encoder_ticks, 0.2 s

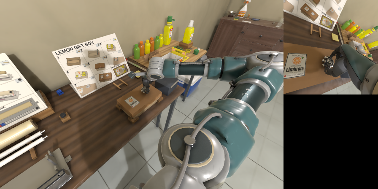R joints 73 111 -85 124 54 -60 68, 356 -503 101, -1 -1 -100, 75 -67 0, 29, tips 15 16 124, 14 75 125, 7 44 66, -10 42 59, -22 40 54. Torso joints 636. Base. Head -56 45. Camera 95 -73 559, 39 -58 -71, -83 -55 0
2881,3312,1077,3454,2660,1369,2818,29,15,16,124,14,75,125,7,44,66,-10,42,59,-22,40,54,636,0,0,2048,1407,2563

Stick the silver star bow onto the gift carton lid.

2874,3309,1056,3451,2638,1388,2843,13,15,22,123,15,68,125,7,45,66,-10,41,60,-21,40,54,636,0,0,2048,1409,2563
